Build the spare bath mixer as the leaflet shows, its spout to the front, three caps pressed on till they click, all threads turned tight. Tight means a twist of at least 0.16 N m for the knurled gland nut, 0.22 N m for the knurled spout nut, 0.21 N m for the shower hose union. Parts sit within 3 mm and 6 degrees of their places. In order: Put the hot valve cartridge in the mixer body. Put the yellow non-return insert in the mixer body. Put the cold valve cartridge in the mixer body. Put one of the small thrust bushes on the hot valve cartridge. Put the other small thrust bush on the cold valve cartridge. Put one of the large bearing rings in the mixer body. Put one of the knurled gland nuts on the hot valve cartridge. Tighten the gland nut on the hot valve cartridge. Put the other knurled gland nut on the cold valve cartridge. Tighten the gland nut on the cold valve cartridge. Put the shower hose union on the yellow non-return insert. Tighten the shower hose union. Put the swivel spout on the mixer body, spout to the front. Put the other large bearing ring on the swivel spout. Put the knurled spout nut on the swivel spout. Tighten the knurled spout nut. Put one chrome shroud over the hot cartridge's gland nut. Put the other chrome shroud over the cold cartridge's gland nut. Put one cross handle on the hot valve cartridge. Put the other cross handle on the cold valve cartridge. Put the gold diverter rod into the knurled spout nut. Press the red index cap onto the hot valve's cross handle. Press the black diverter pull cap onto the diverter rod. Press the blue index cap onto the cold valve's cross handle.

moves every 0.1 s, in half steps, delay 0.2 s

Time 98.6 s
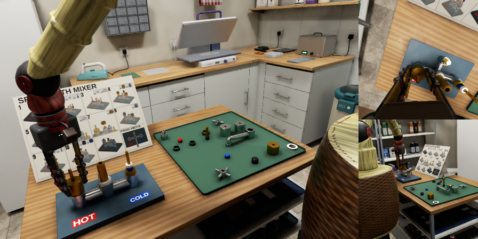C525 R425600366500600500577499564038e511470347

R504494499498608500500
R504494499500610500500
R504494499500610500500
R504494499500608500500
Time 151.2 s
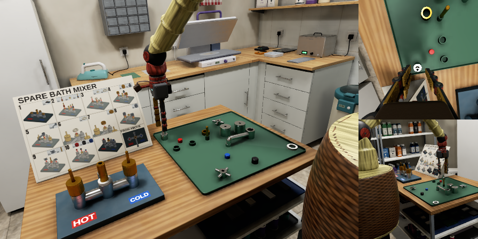C525 R479608456500600499530499405042e538473397

R504538499
R504522499502500500473
R504508499
R503502497
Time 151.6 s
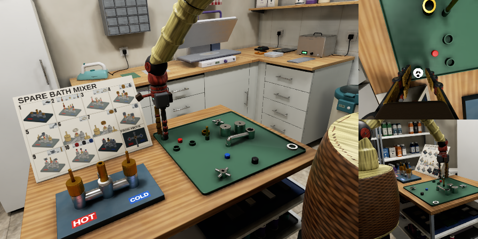C525 R479616457501600499530499405042e536479398

hold
hold
hold
hold
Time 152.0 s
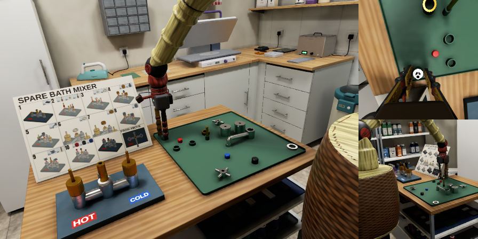C525 R479617456501600500530500405029e536479398

hold
hold
R502482500
R501466498
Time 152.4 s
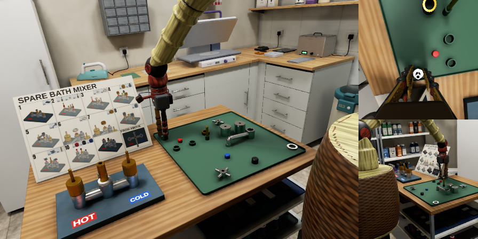C525 R479617456501600500530500405028e536479398

R498438492500494502500
R496420482498488500500
R487420470498478500500
R480438458500470498500
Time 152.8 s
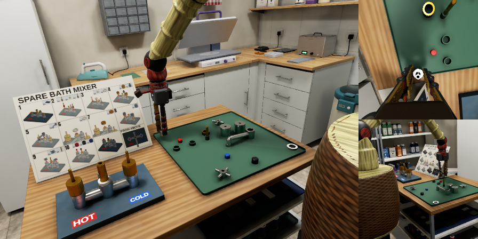C525 R478607455500600500534500406028e538471396

R474460451500464498500
R469474450500460498500
R471486449498460500500
R472488451498460500500
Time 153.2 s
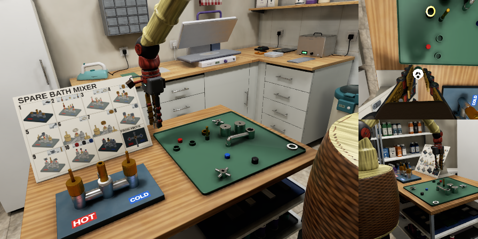C525 R472598446501600500556500417028e536465389

R473490449500460500500
R473490449500460500500
R473492447500460500500
R473490449498460500500
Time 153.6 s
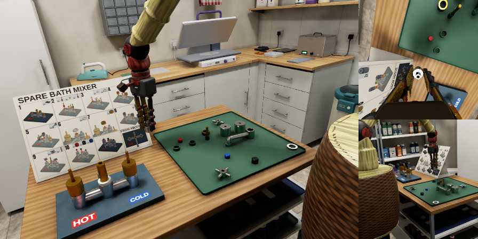C525 R465596435501600500578499437028e533463383

R473490449498460500500
R474490451499462502500
R471492449500462502500
R471490449500460500500
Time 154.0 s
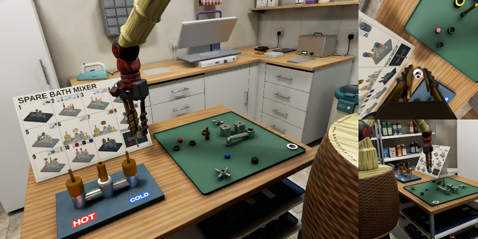C525 R459595425501600500593499462028e530462378

R471490447500460500500
R471490449500460500500
R473492449498460500500
R473490449498460500500
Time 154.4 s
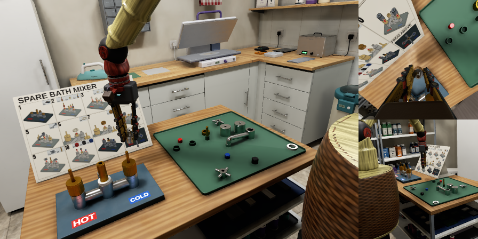C525 R452594414501600500600499490028e526461372

R473492449500460500500
R473490449500460500500
R473492449500462500500
R473490449498462500500
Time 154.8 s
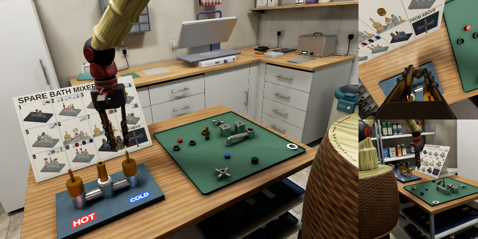C525 R446593404501600500598499520028e523462367

R473492449498460500500
R472492451499460502500
R475498455500464502500
R480502461500470500500
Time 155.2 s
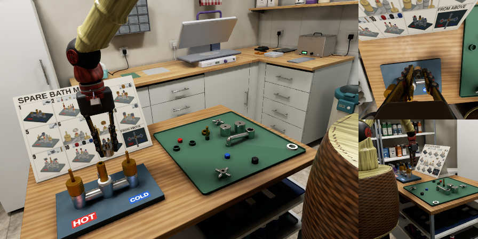C525 R439593393501600500588499547028e520463361

R487508472500480500500
R494510483498488500500
hold
R504498499500498502500
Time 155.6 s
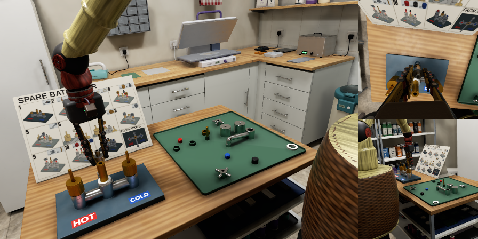C525 R435595387502600500580499560028e517465358

hold
hold
hold
R502498500
